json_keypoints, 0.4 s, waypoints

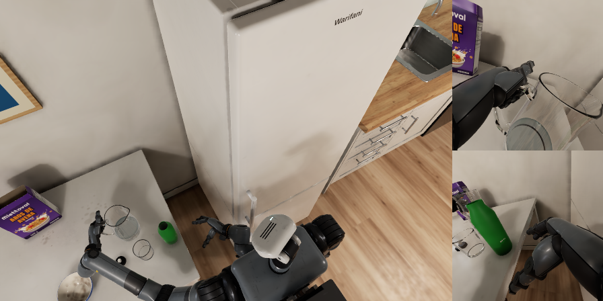R 386 166 826, 8 79 -60, 100 -10 1, 96, tips 17 -13 122, 29 106 123, 6 107 125, -18 107 121. L 612 509 894, 39 -77 -51, -92 -39 -11, 0, tips 67 -95 80, 25 -50 73, 6 -51 74, -14 -49 75. Camera -71 216 2217, 49 -23 -84, -47 -88 -4
{"right": {"points": [375.7, 71.3, 898.0, 328.1, 172.1, 824.9, 443.5, 160.8, 826.3], "thumb": [16.9, -12.7, 121.9], "index": [29.1, 106.0, 123.5], "middle": [5.6, 107.0, 124.6], "ring": [-18.0, 106.8, 121.1]}, "left": {"points": [565.4, 601.4, 954.8, 602.8, 505.1, 893.0, 621.1, 512.8, 895.3], "thumb": [67.4, -94.6, 79.7], "index": [25.2, -50.3, 73.5], "middle": [5.6, -51.3, 74.4], "ring": [-13.8, -49.4, 74.9]}}

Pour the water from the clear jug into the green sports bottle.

{"right": {"points": [375.0, 70.2, 898.7, 327.6, 171.2, 825.7, 443.0, 160.0, 827.4], "thumb": [16.8, -12.7, 121.9], "index": [29.1, 105.9, 123.5]}, "left": {"points": [565.9, 612.8, 990.9, 603.3, 511.6, 937.5, 621.6, 519.5, 939.1], "thumb": [61.9, -97.5, 78.3], "index": [25.2, -49.8, 70.6], "middle": [5.6, -51.2, 71.2], "ring": [-13.8, -48.2, 71.8]}}
